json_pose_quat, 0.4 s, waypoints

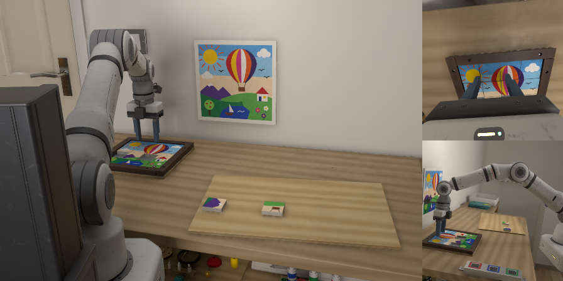R 761 34 51, 0 0 -100, -25 -97 0, 55. Base. Camera -669 -313 561, 94 9 -34, 8 -100 -4
{"arm": {"position": [0.761, 0.034, 0.051], "rotation": [0.001, -0.992, 0.127, -0.001], "gripper": 0.055}, "base": [0.000, 0.000, 0.000]}

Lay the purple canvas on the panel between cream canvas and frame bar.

{"arm": {"position": [0.644, -0.040, 0.063], "rotation": [0.002, -0.992, 0.123, -0.001]}}
